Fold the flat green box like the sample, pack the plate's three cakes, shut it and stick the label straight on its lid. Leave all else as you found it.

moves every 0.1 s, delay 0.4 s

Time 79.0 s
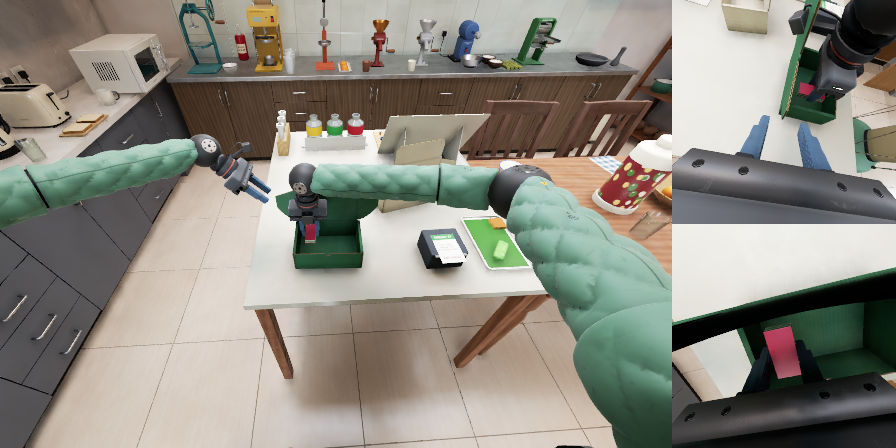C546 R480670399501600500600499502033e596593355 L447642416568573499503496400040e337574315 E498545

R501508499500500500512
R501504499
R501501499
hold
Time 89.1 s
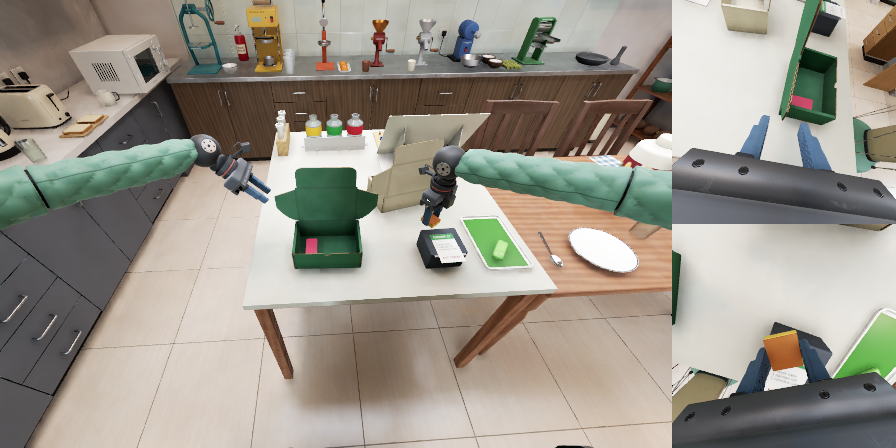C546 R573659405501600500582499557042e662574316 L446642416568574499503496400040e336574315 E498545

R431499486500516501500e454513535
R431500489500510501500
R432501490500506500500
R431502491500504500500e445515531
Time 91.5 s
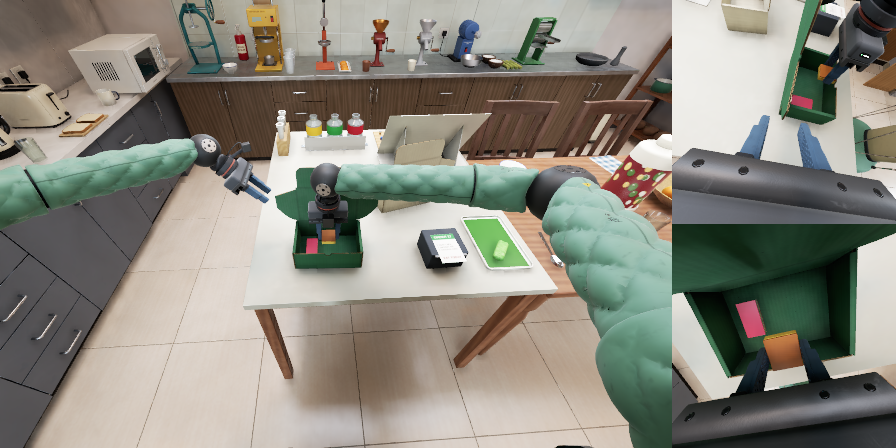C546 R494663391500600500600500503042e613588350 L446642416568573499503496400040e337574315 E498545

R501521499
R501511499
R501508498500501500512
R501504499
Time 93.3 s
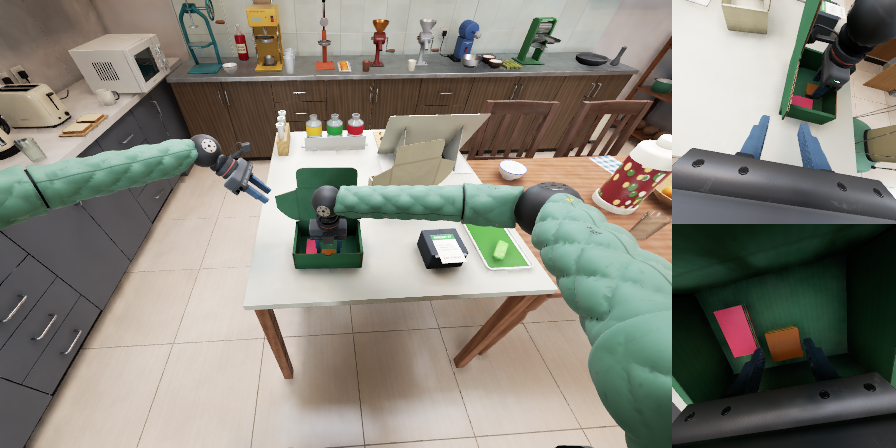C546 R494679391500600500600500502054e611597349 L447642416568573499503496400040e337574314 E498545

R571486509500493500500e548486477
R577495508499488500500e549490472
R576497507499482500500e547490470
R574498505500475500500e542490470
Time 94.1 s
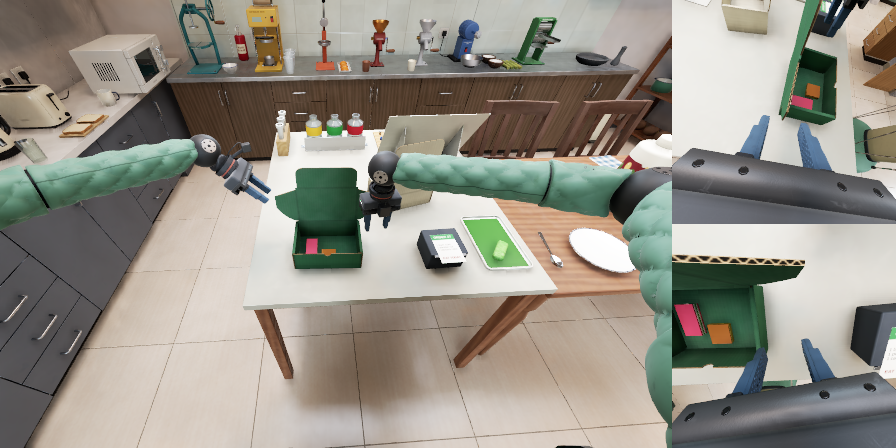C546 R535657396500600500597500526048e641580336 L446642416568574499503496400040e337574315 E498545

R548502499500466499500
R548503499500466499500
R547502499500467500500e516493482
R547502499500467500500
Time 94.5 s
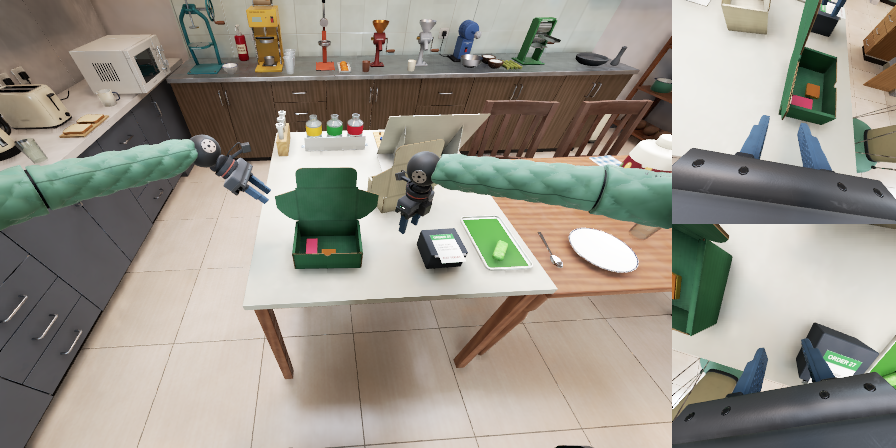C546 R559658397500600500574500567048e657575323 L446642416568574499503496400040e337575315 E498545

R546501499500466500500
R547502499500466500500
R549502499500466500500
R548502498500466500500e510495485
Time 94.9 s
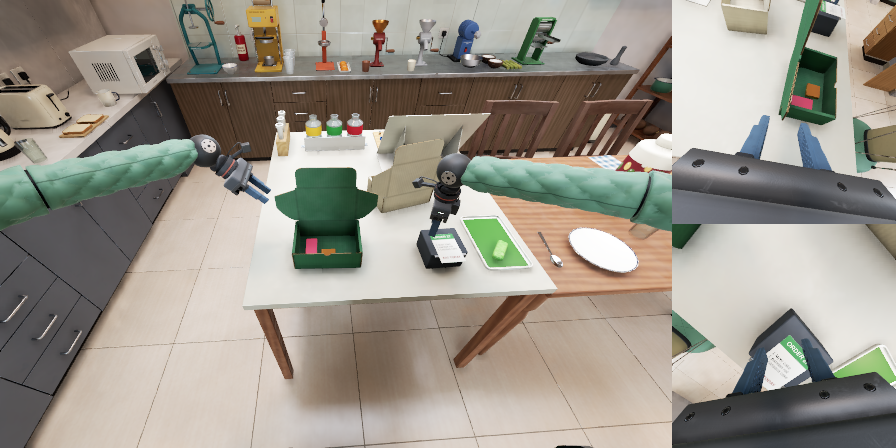C546 R579660397500600500534500594048e666572312 L446642416568574499503496400040e336574315 E498545

R547502498501466500500
R548503499501466499500
R550507498500466499500
R553513499500469500500
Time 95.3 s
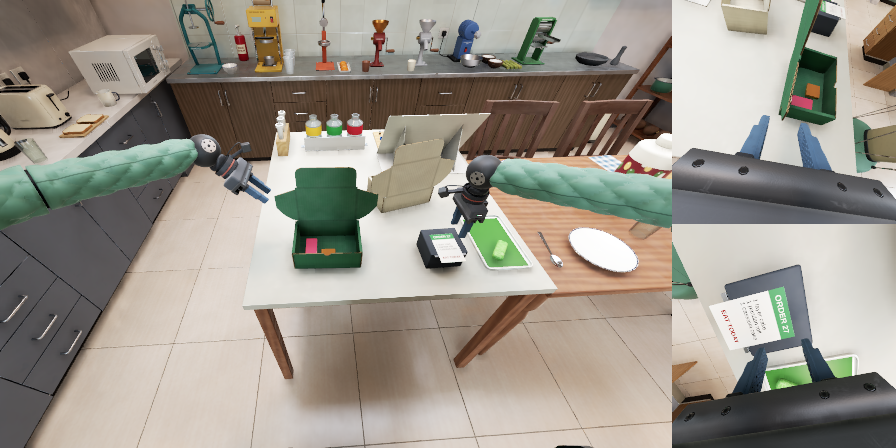C546 R599661396500600500486500599048e674570301 L446642416568574499503496400040e336574315 E498545

R553519499500473500500e504504491
R547522499500478500500e502503495
R538520499501484499500
R527515499501490499500
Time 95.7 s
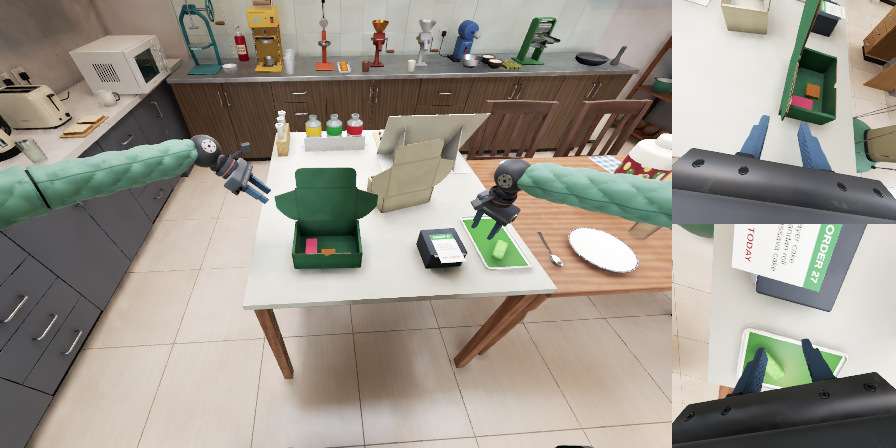C546 R620664396500600500442500581048e679568292 L446642417568574499503496400040e336575315 E498545

R515508499500494499500
R507502499500497500500
R503500499500498500500
hold
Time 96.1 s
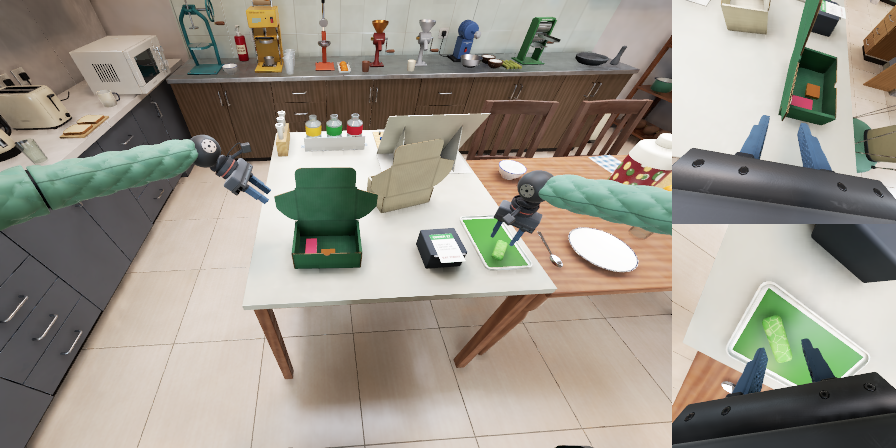C546 R638673396500600500421500562048e681569287 L446642417568574499503496400040e336575315 E498545

hold
hold
hold
hold
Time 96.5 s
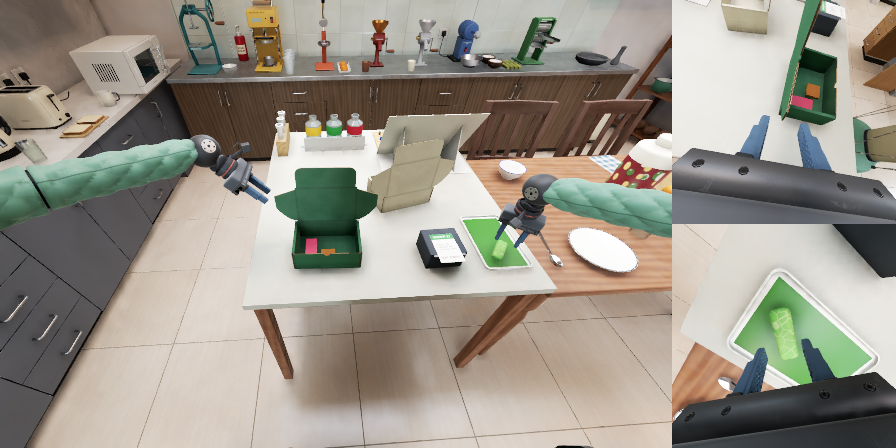C546 R641675396500600500418500558048e682570286 L446642417568574499503496400040e336575315 E498545

R498498499
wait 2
R499498498
hold
R499499499
R498506499
R497514498
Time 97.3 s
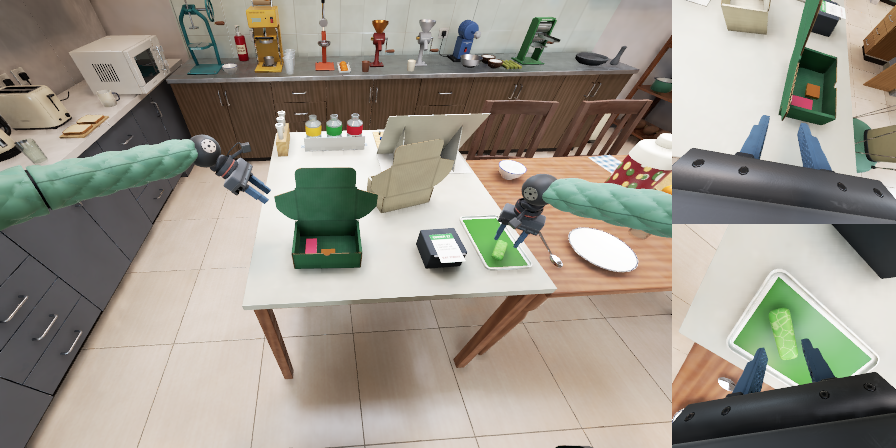C546 R641675396500600500418500558048e682570286 L446642417568574499503496400040e336575315 E498545

R497517497
R498516498
R499514499
R499513499
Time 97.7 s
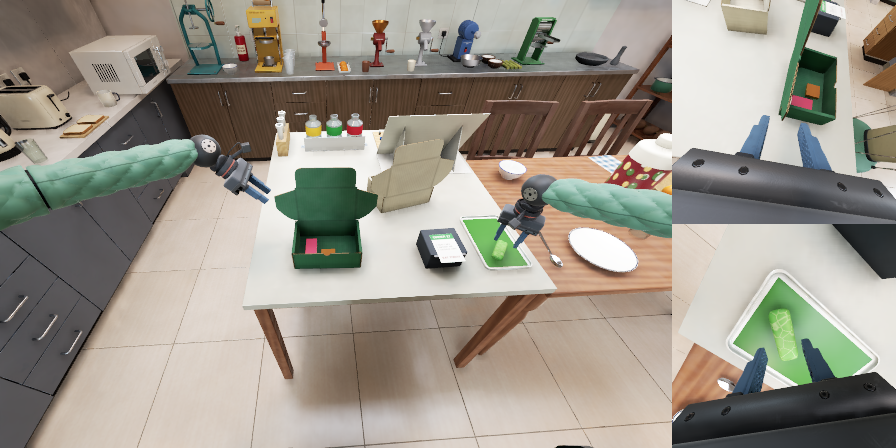C546 R641676396500600500419500558048e681570286 L446642417568574499503496400040e336575315 E498545

R499507499
hold
hold
R499498499501500500497
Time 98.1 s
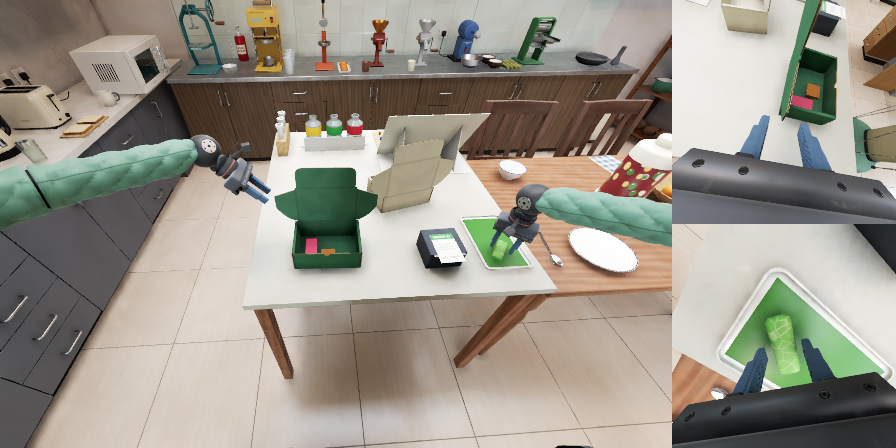C546 R640684395500600500418500558048e680573288 L446642417568574499503496400040e336575315 E498545

R500498499501500500496
hold
hold
R499498499500500500497
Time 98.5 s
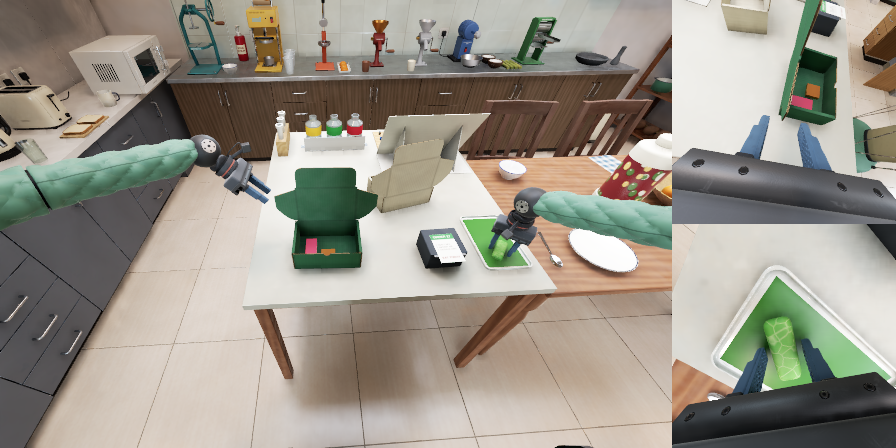C546 R640686395500600500418500558048e680574288 L446642417568574499503496400040e336575315 E498545

hold
R499498499500500500497
hold
R499498499500500499497
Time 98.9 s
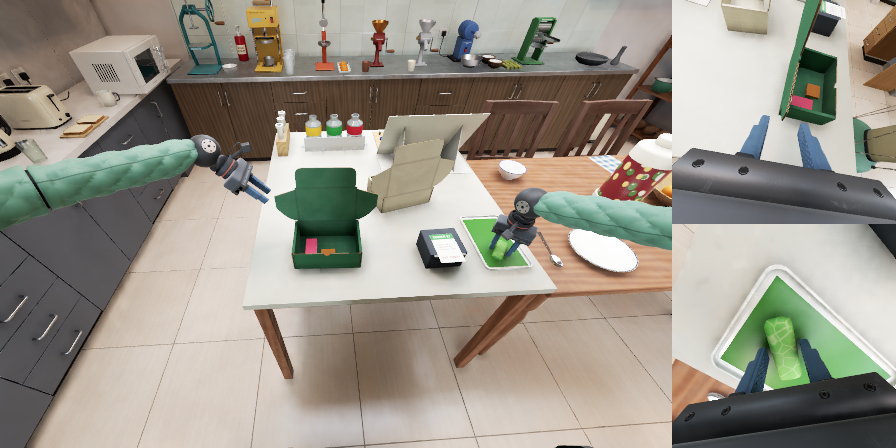C546 R640686396500600501418500558041e680574288 L446642417568574499503496400040e336575315 E498545

hold
R499498499500500500497
hold
hold
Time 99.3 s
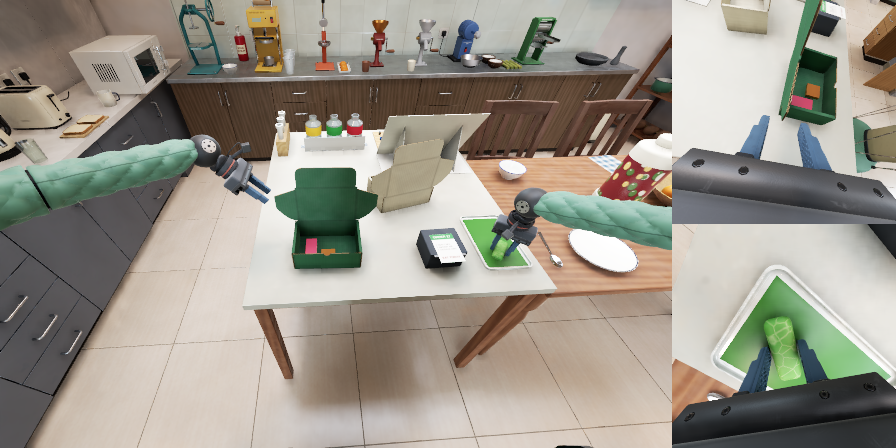C546 R640686396500600500418500558035e680574288 L446642417568574499503496400040e336575315 E498545

R499498499500500500497
hold
hold
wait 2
R499498499500500500497
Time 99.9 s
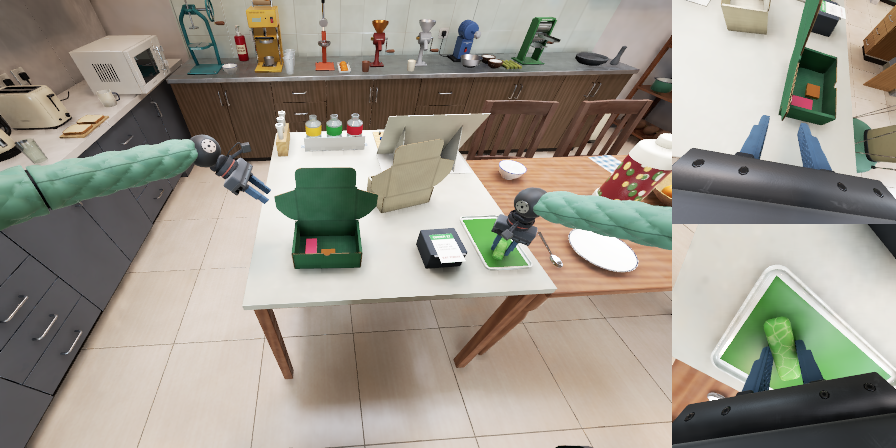C546 R640686396500600500419500558032e680574288 L446642417568574499503496400040e336575315 E498545

R499498499500500500496
R499498499500500500508
hold
R499493499500500500508e496497509
R499484499e498496505
R494471499500502500500e499494504
R482463498500506500500
R463458500500511500500
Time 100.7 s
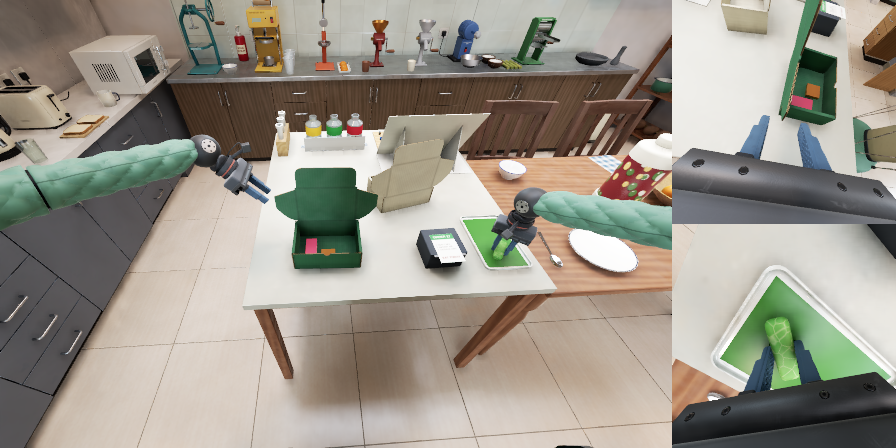C546 R640686395500600500418500558029e680574288 L446642417568574499503496400040e336575315 E498545

R445463500500517500500
R434470500500523500500e486499528
R435479500500529500500e483501532
R441485500500533500500e482503532
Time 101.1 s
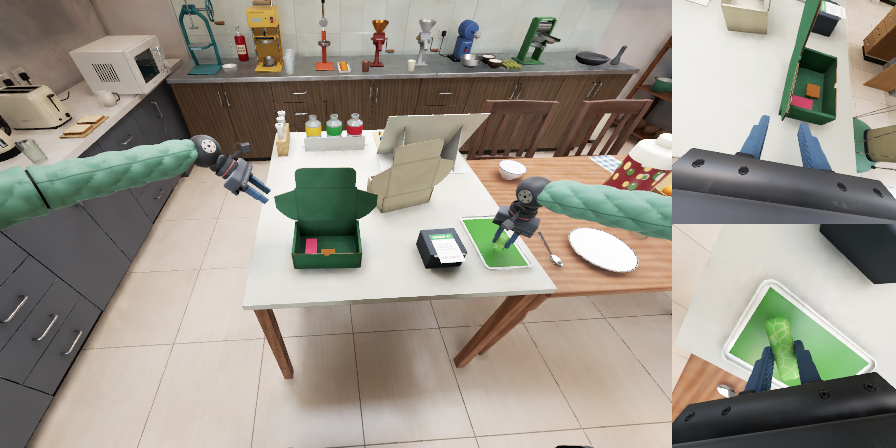C546 R635675395500600500422500563029e681570287 L446642416568574499503496400040e336575315 E498545

R449490499499534500500
R453492499500533500500
R454493499500533500500
R455494499500534500500
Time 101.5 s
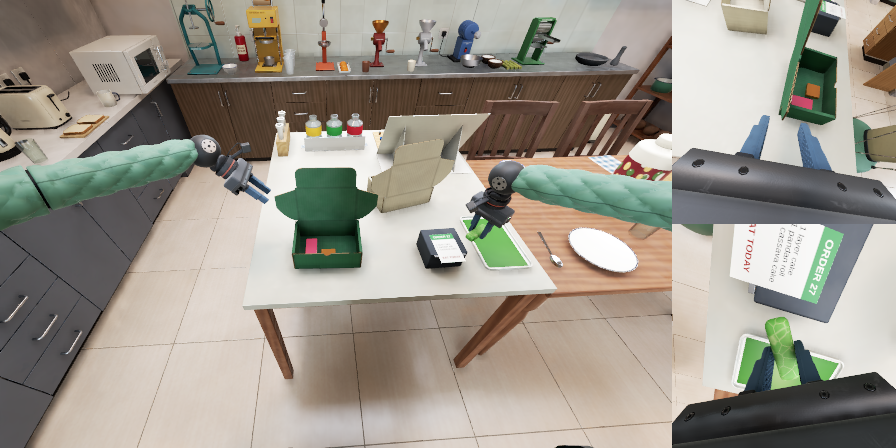C546 R610664396500600501449500586029e678568294 L446642417568574499503496400040e336575315 E498545

R455495500500534501500e479506529
R455494500500534501500
R456494500500533500500
R455494499500533500500
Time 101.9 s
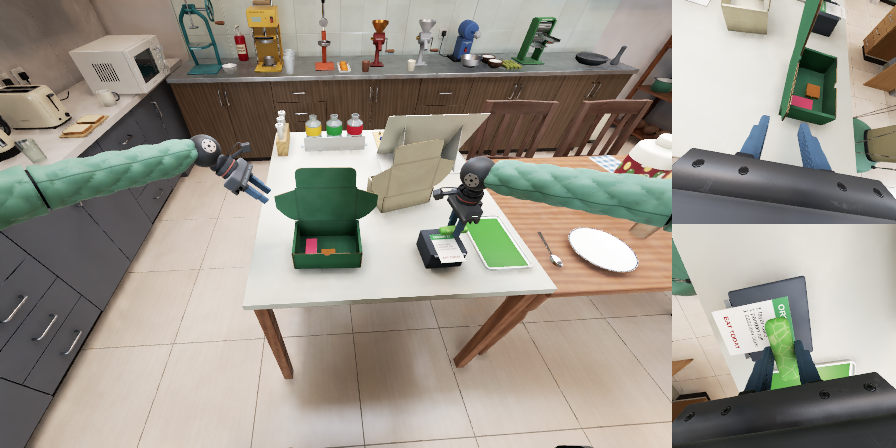C546 R591661396501600500494500600029e672570303 L446642416568574499503496400040e336575315 E498545

R455494499500534500500
R457495499500533500500e474507528
R456495500501533500500
R456494500501534500500
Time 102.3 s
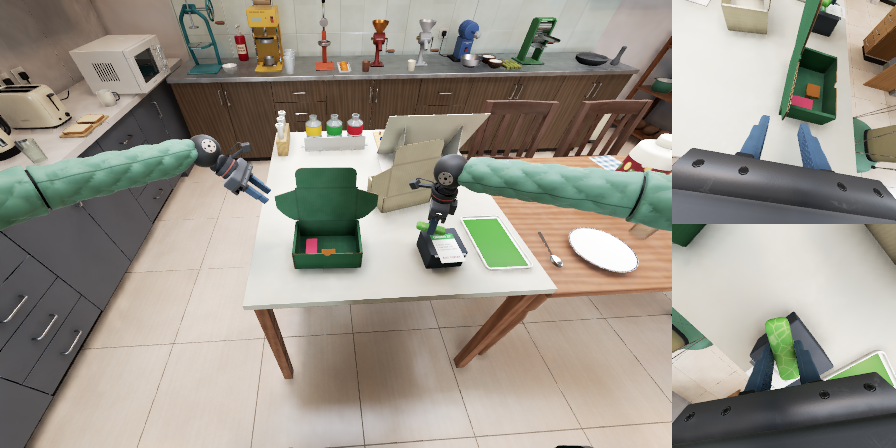C546 R573660397500600500541500591029e665573313 L446642416568574499503496400040e337575315 E498545

R456494499500534501500
R451495500500533501500
R445497501500532500500e457513533
R437499503500529500500e449511537
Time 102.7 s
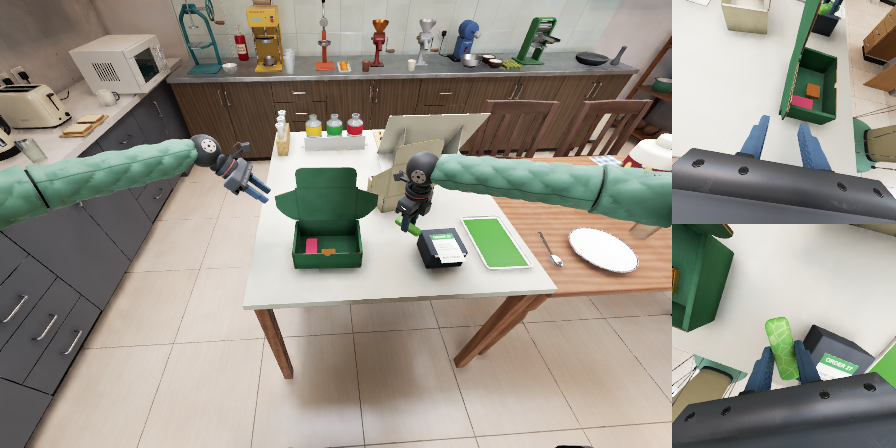C546 R555658397500600500578499562029e656575323 L446642416568574499503496400040e337574315 E498545

R433503505500521500500e443513537
R438508505500514500500e445518531
R450513502501507500500e454518523
R469513500501503501500e468514514
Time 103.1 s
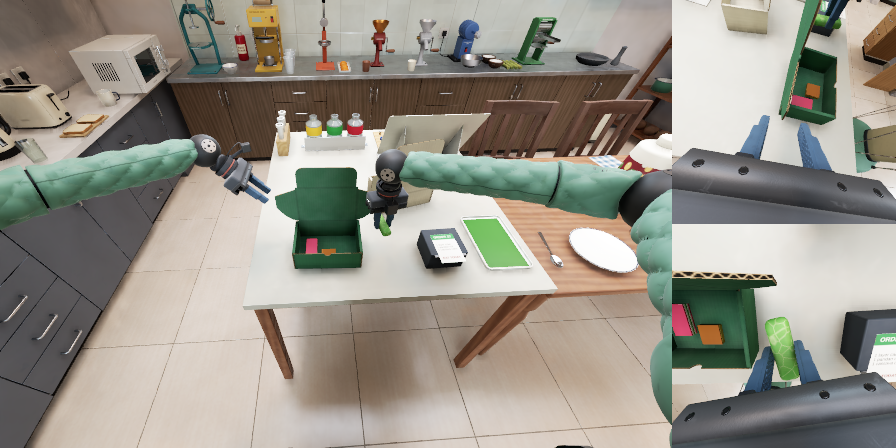C546 R533657398500600500598500520029e644580334 L446642416568574499503496400040e336575315 E498545

R487507498
hold
hold
hold
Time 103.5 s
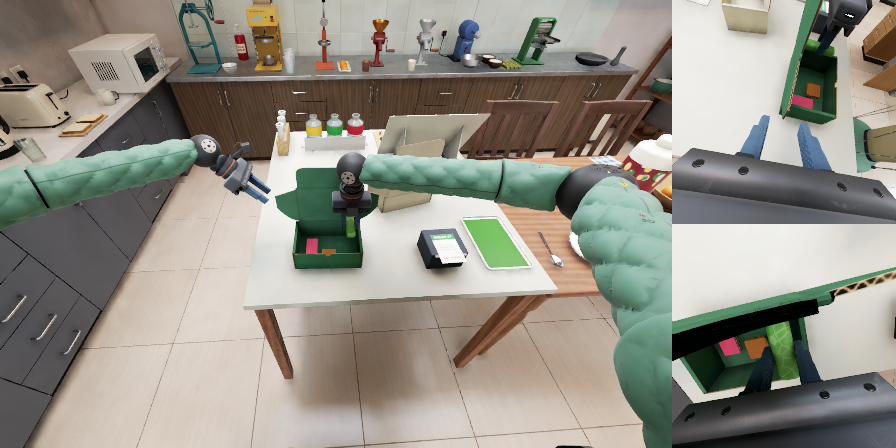C546 R510661400501600500600499502029e625584345 L446642416568573499503496400040e337574314 E498545

hold
R501499500
R502499500
R503499500
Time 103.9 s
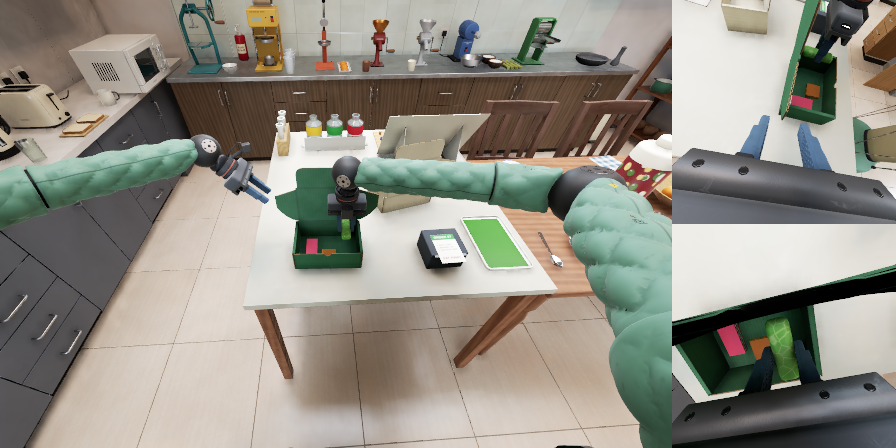C546 R508663400500600500600500502029e621586347 L446642416568574499503496400040e337574315 E498545

hold
hold
hold
R500516499
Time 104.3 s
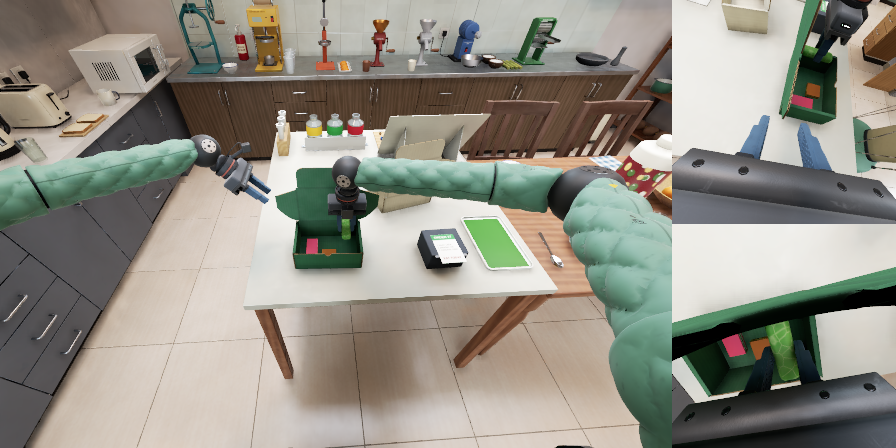C546 R508663400500600500600500502029e622586347 L446642416568573499503496400040e337574314 E498545

R500533499
R501544498
R501540499e487521500
R501531499e488515501
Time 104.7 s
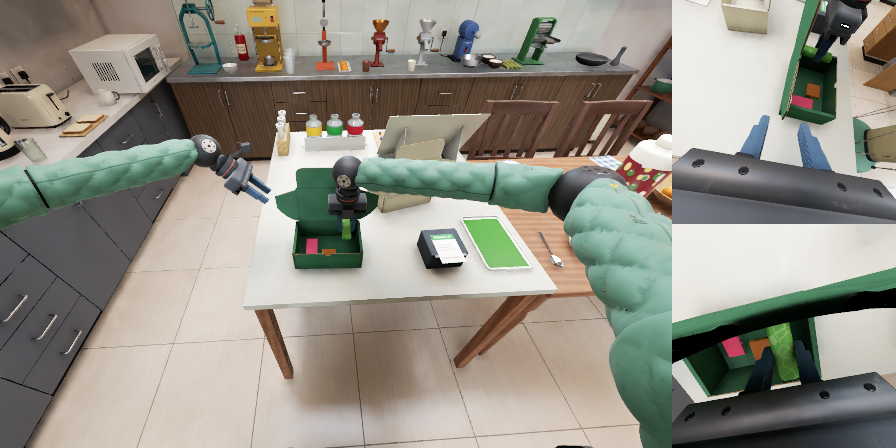C546 R508663400500600500600500502029e622586347 L446642416568573499503496400040e337574314 E498545

R501520499
R501511499
R501508499500500500512
R501504499
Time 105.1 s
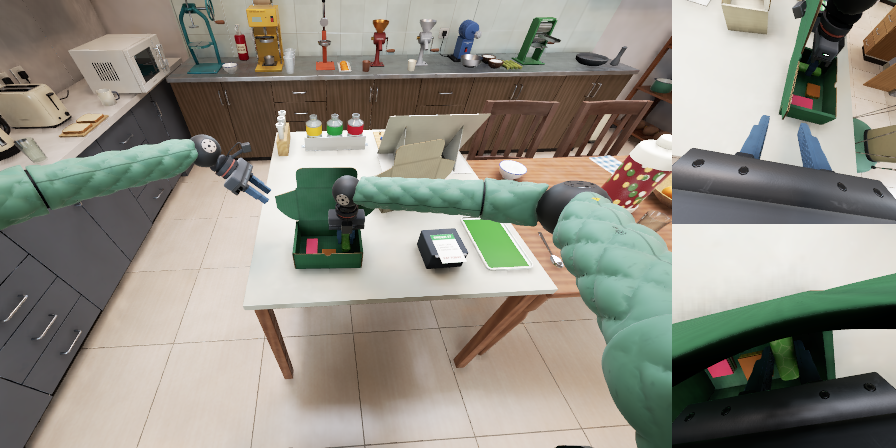C546 R508681400500600500600500502029e619594346 L446642416568574499503496400040e337574314 E498545

hold
R501500499
hold
hold
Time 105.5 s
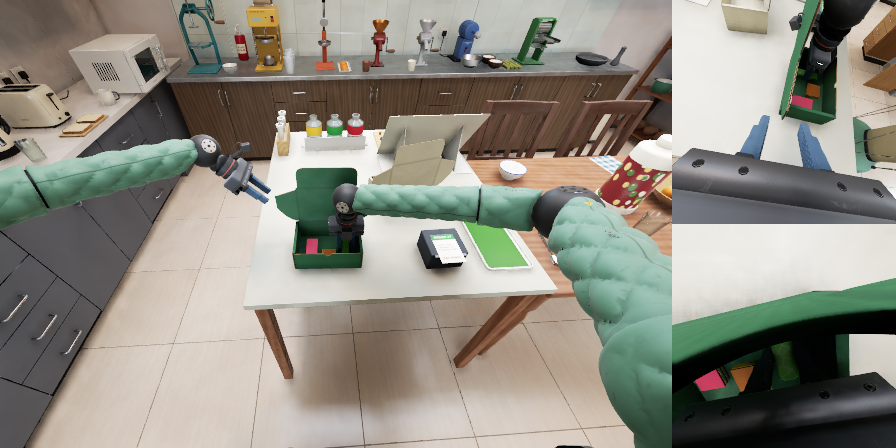C546 R508686400500600500600500502029e618597345 L446642416568573499503496400040e337574314 E498545

hold
hold
hold
hold
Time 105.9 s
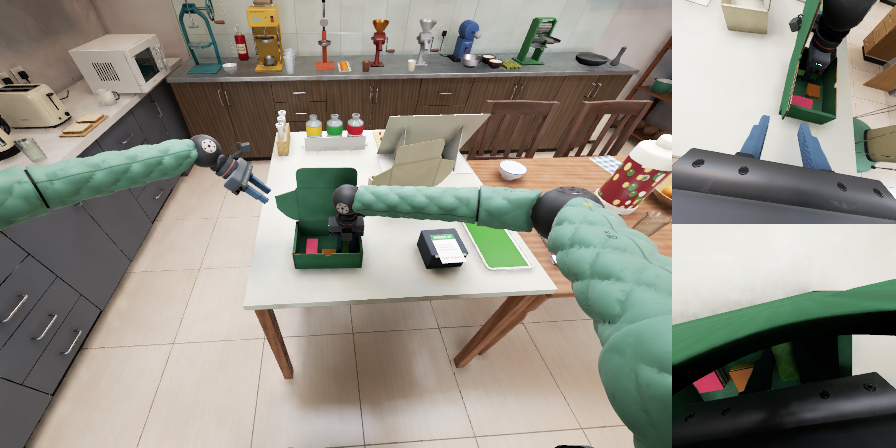C546 R508687400500600500600500502032e618598345 L446642416568573499503496400040e337574314 E498545

R501498499
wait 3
R501485498
R501471498
R501456499e501481506
R503448499
R510443499501495502500
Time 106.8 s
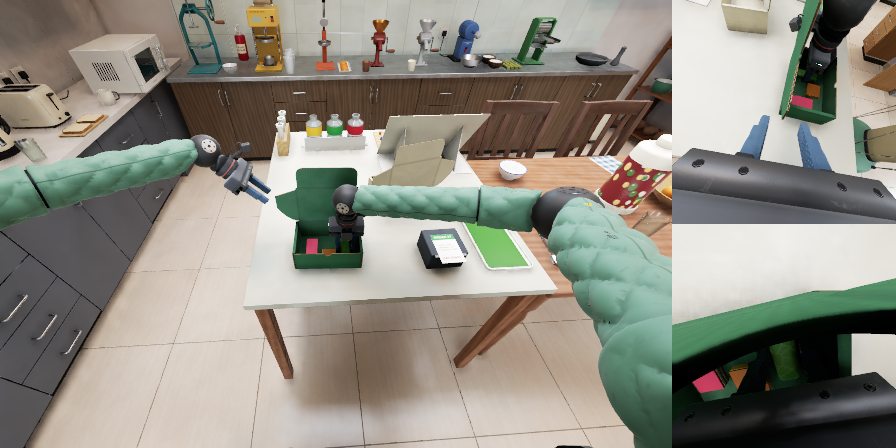C546 R508686400500600500600500502041e618597345 L446642416568573499503496400040e337574314 E498545

R520447497501489504500
R537459496502481507500e539480482
R550470495503475509500
R558475494504471511500
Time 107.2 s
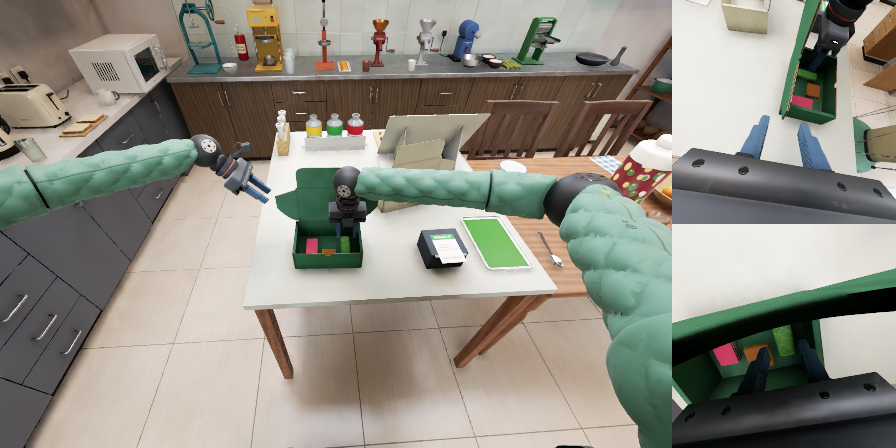C546 R509668400500600500600500502041e621590346 L446642416568573499503496400040e337574314 E498545

R554478494504470511500
R546481500505470511500
R531485505507472512500
R518489512509473513500e516503483
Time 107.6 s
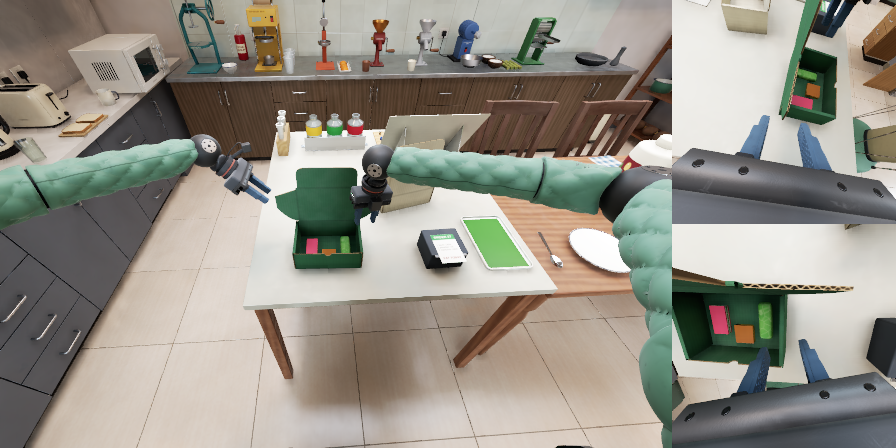C546 R525652398489599503594510531041e639580338 L447642416568573499503496400040e337574315 E498545

R509492516510473514500e508506490
R501493520511474515500e501511496
R498495522512474515500
R495496522513475515500
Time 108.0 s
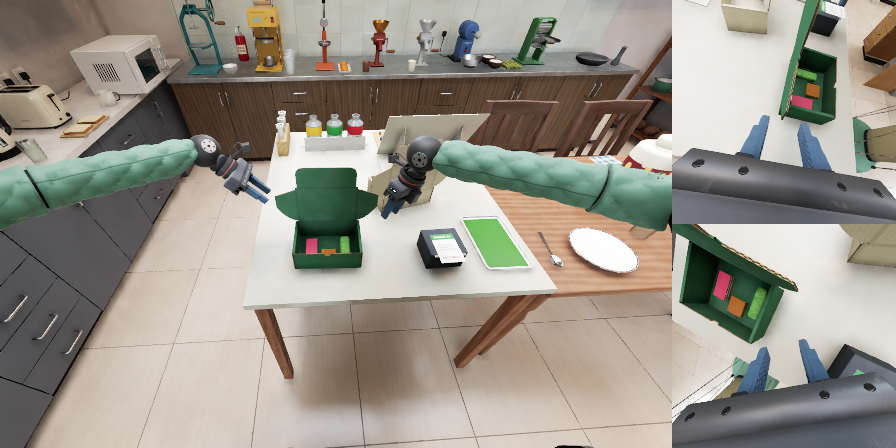C546 R541645399471596503571519568041e656578322 L446642416568574499503496400040e336575315 E498545

R494496522513475516500
R494496519512478514500
R495497516510481512500
R495497510507487508500
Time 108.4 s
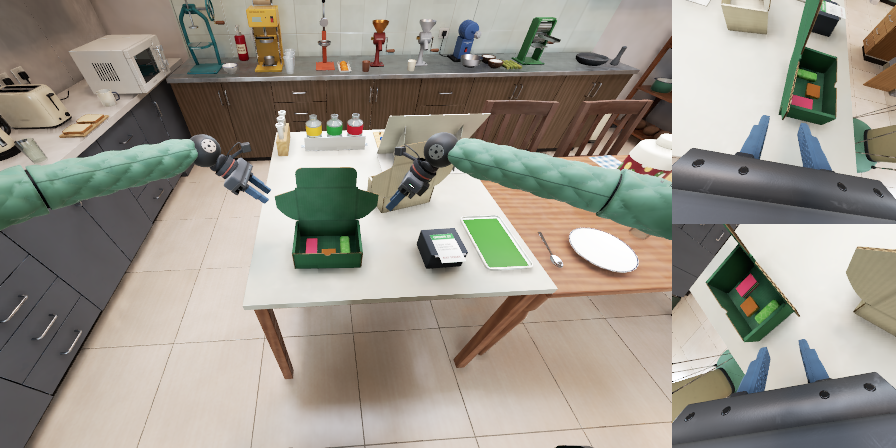C546 R542643408450587503536518592041e660581318 L446642416568574499503496400040e337574315 E498545

R497498506505492505500
R499498503503496503500
hold
hold
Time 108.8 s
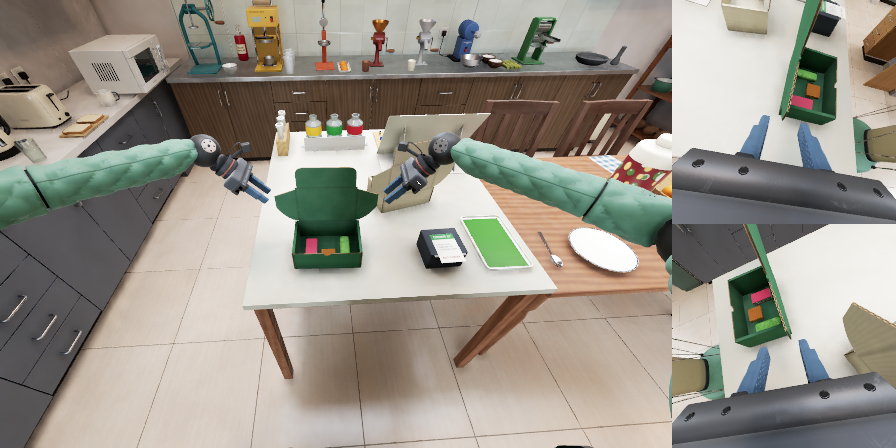C546 R540642416435576498504507600041e656589318 L446642416568574499503496400040e336574315 E498545

hold
hold
hold
R499499499
hold
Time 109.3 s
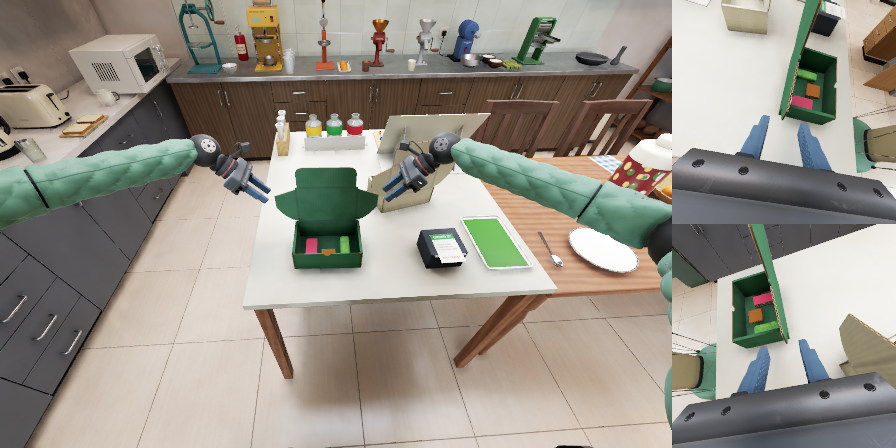C546 R539642417432573497499503600041e655592319 L446642416568574499503496400040e336574315 E498545

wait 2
R492507498e489505509 L509507498501501500500
R484515498501499500500e484510512 L517517498
R479521498e482512513 L522523498501501499500
R482519499 L519520499501501499500
R488511498 L513511499
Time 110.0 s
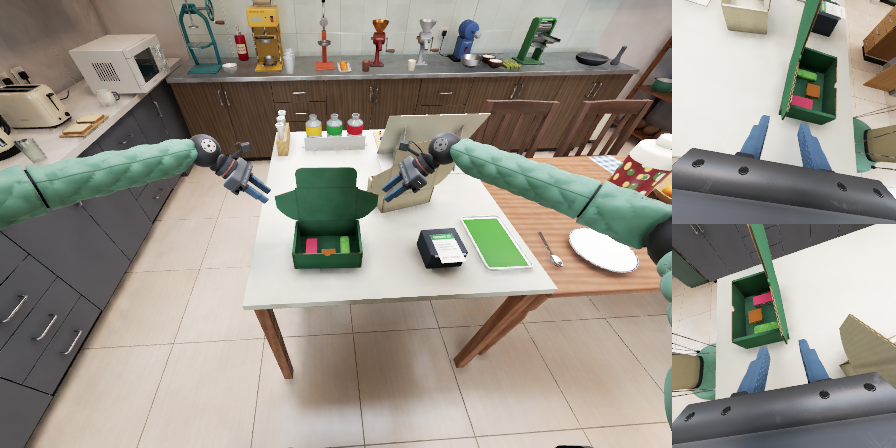C546 R539642417432573497499503600041e655592319 L446642416568574499503496400040e336574315 E498545

R495503497
L500498498
R500497498500500500460 L499497498500500500460
hold
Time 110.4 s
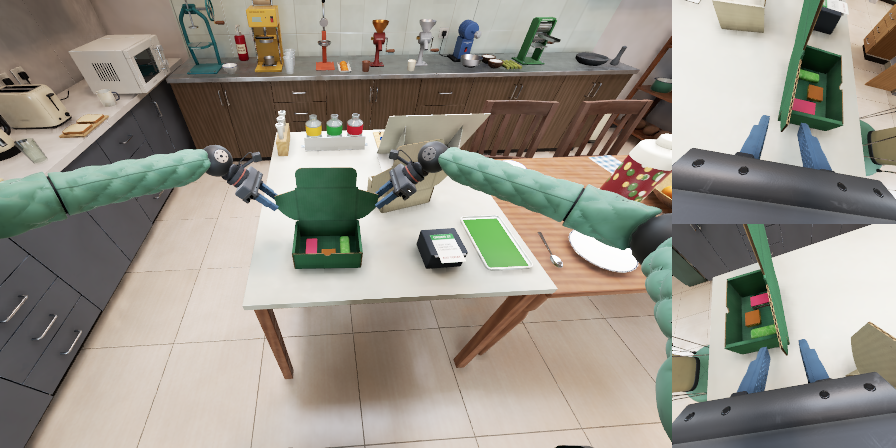C546 R532650417432573497498503600041e651595322 L453650416568573499501497400040e340579318 E498545

R500499500 L500499500
hold
hold
hold
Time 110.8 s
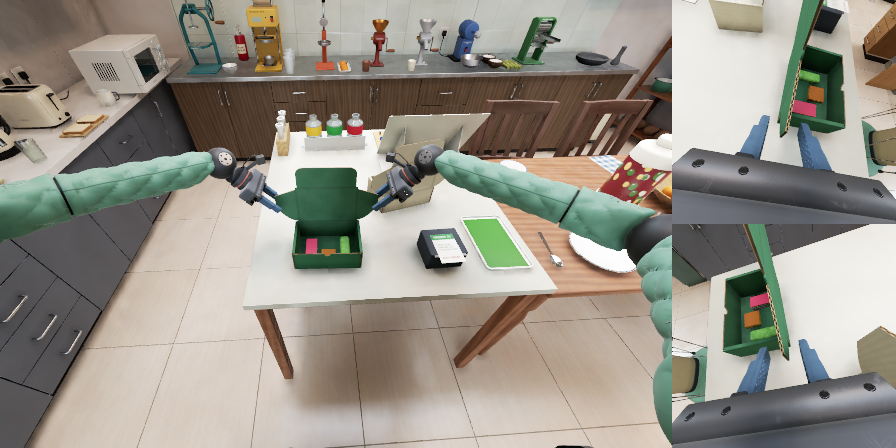C546 R530651417432573497498503600041e650595322 L455651416568573499501497400040e341580318 E498545

hold
hold
hold
hold
L501499498
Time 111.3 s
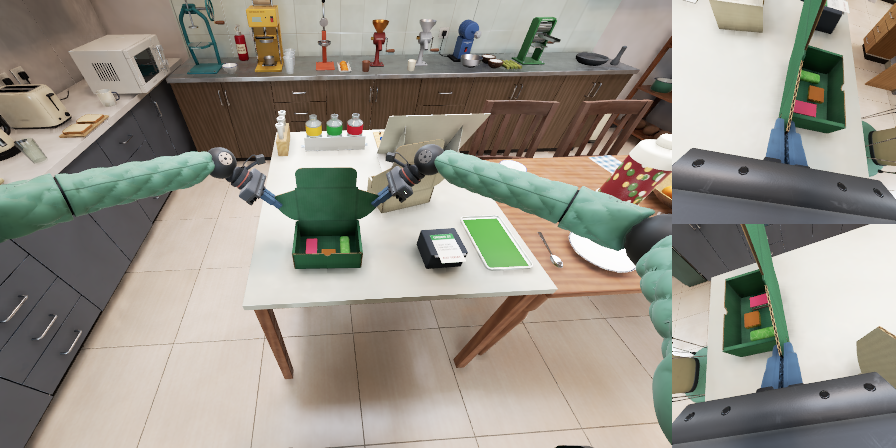C546 R531651417432573497498503600002e650595322 L455651416568573499501497400002e341580319 E498545

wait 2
L501499499
hold
R500499498501502500500 L501499498500498500500
R500499493501512500500 L502499493501488501500
R499500488502522500500 L503500488502478501500e488490489
R498500484504526500500 L504500484503475501500e487484489
R497501485504525500500 L504501484504475500500e491480494
R497501487503523501500 L505501487504477500500e495482498
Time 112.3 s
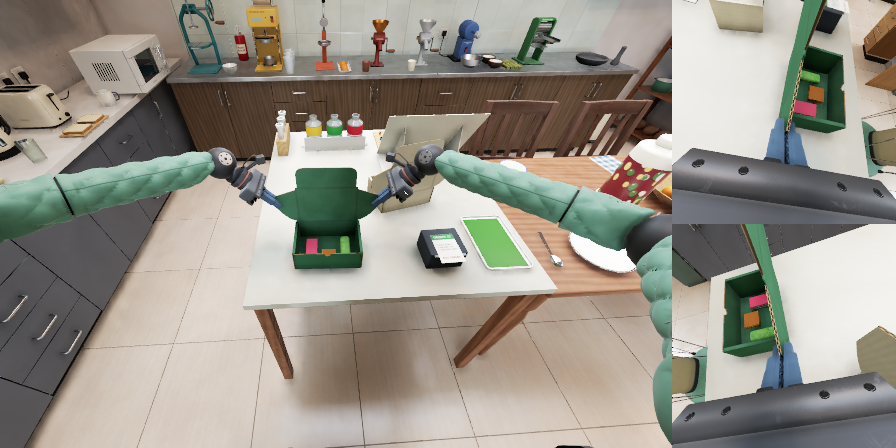C546 R531651417432573497499503600002e650595322 L455651416568573499502497400002e341580318 E498545

R496501489503519501500 L505502489503481500500e499488501
R496502490503517501500 L505502490503483499500
R495502490503517501500 L506502489503483499500e499519495
R494503489503518501500 L506503488503483499500e499536491
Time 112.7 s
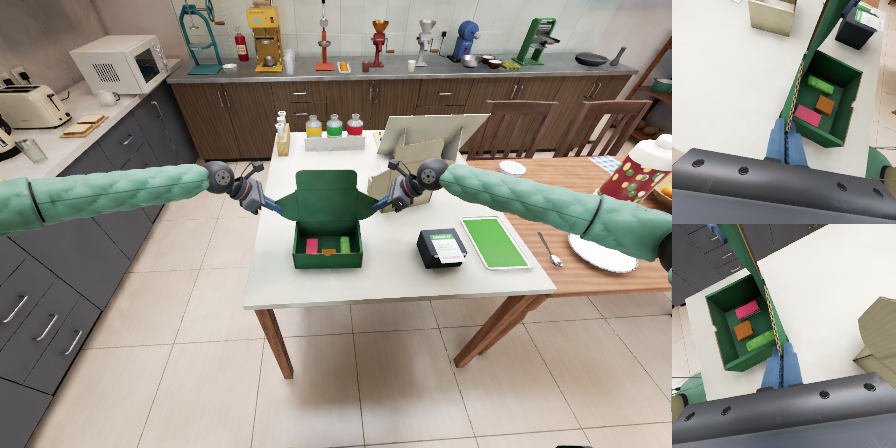C546 R530651412435573523532498595002e659592315 L456651411564573525534502406002e334572313 E498545

R493503489504519502500 L507503488503482498500e502543491
R492504489504520502500 L508504489504480497500e505543493
R491505489505522503500 L510505489505478497500e510549494
R489506489506524504500 L511506489507476496500e514553495
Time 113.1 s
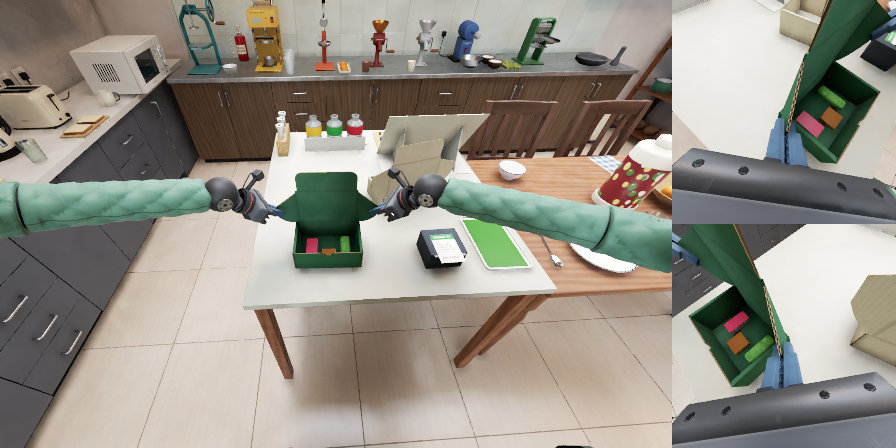C546 R529652408443570543555494583002e661594311 L457652407555570545558507419002e331571310 E498545

R488506489507525506500 L512507489508474495500e520555498
R487507489508527507500 L513507490508473494500e526555502
R486507490509528508500 L514507491509473492500e532555504
R486507491509527508500 L514507492509473492500
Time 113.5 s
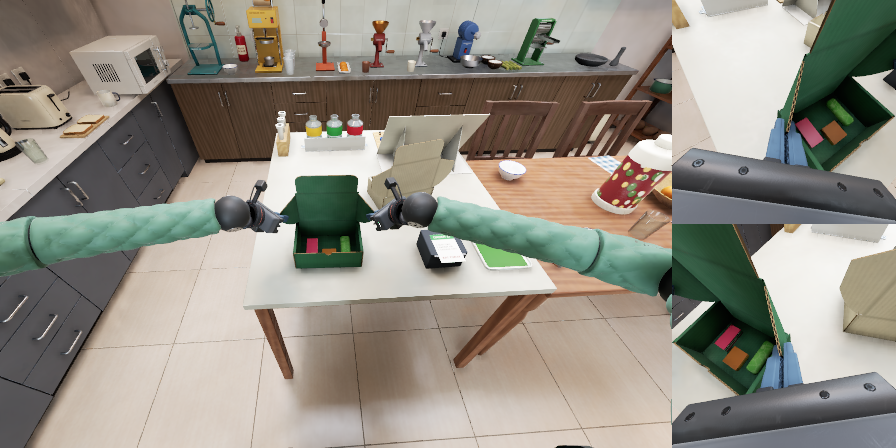C545 R526653404457565563578491562003e659607307 L460653403541565564579509440002e332589305 E498545

R486507493510526509500 L514507494510474491500
R487507493510524509500 L514508494511476491500e541555499
R491507494511515506500 L509508494511486494500e528542492
R496507494511505503500 L504508494511495498500e513525490
